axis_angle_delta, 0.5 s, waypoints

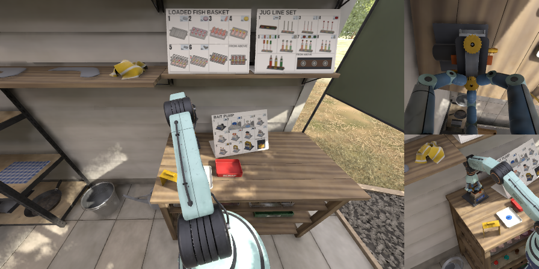R 102 -648 124, 0 0 -100, 28 96 0, 20, tips 0 -18 132, 15 9 133, -16 9 133. Base. Head -90 38. Camera -26 123 718, 0 -79 -61, -100 0 0

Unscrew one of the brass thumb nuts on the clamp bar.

position: 0.0 0.0 0.0; rotation: 0.00 0.00 -1.00 41.8; gripper: 2.8; thumb: 0.0 -0.4 0.0; index: 0.4 0.2 0.0; middle: -0.3 0.2 0.0
base: 0.0 0.0 0.0
